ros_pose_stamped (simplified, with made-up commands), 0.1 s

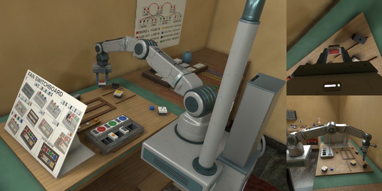R 762 -82 897, 0 0 -100, -55 -84 0, 44. Base. Camera -274 821 1578, 53 -69 -48, -75 -65 10
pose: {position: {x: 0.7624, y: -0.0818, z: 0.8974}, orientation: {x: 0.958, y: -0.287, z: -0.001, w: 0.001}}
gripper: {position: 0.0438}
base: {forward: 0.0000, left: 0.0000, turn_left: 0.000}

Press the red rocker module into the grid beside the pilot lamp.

pose: {position: {x: 0.7319, y: -0.0584, z: 0.9264}, orientation: {x: 0.975, y: -0.223, z: -0.001, w: 0.001}}
gripper: {position: 0.0341}
base: {forward: 0.0002, left: 0.0000, turn_left: 0.000}
